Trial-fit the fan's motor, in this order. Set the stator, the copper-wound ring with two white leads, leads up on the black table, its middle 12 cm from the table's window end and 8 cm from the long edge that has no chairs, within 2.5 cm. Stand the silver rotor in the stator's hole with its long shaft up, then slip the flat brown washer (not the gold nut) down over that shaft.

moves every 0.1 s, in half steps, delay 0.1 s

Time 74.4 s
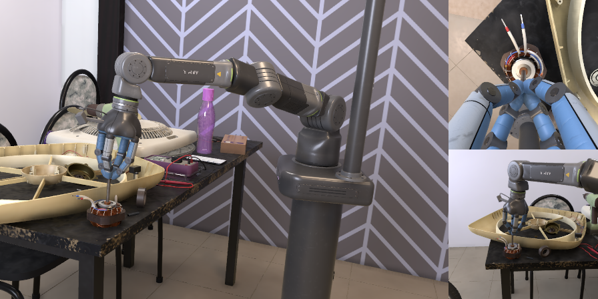C512 R437576515485598491522512597000t500492648i509500648m501508648r492501648e526521566

Rt500487499i512500499m500513499r487500499
hold
Ri508500501
hold
hold
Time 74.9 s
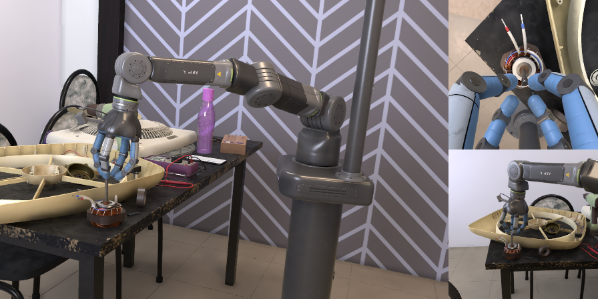C512 R437576515485598491522512597025t500479646i520500646m500520647r480500646e526521566

hold
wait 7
R500490500499500501500t500494500i506500500m500506500r494500500
R500480500497500503500t500489500i511500500m500511500r489500500
R500462500496500507500t500489500i511500500m500511500r489500500
R503448500493500513500
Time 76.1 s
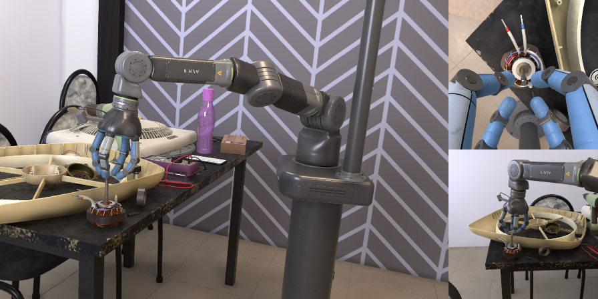C512 R437575515485598490522513597036t500474646i525500647m500526647r475500647e526520566

R506430503489500520500
R510422507483500526500
R514420508482500530500
R516428510482500530500
R513446510485500524500
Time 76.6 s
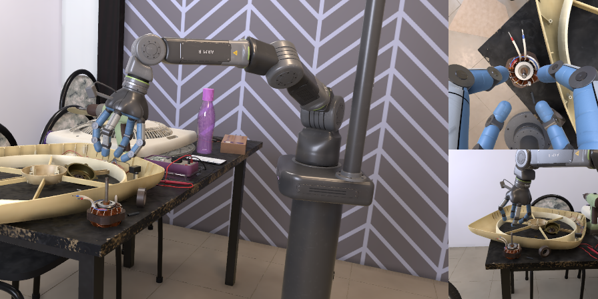C512 R438561515471594482519524595050t500467646i533500647m500533647r467500647e540504562

R509464508489500517500
R504480504
hold
hold
R500500500
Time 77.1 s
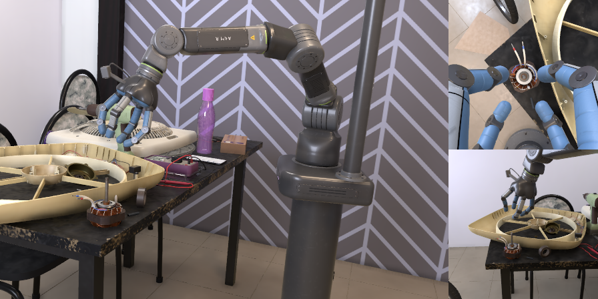C512 R439554516461588475516533593050t500467646i533500647m500533647r467500647e550494562

hold
hold
hold
hold
hold
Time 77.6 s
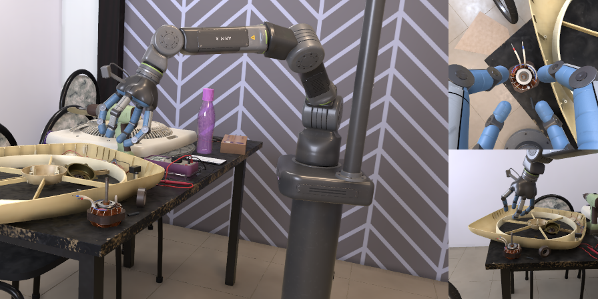C512 R439553516460588475516533593050t500467646i533500647m500533647r467500647e550494562

hold
hold
hold
hold
hold
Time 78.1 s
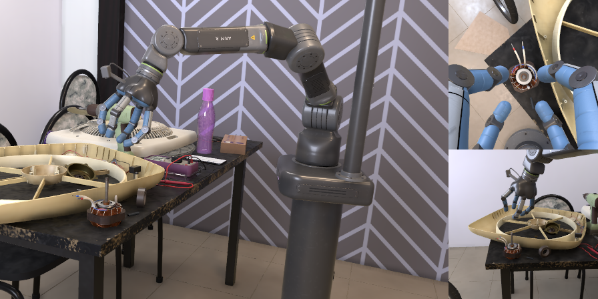C512 R439553516460588475516533593050t500467646i533500647m500533647r467500647e550494562

done
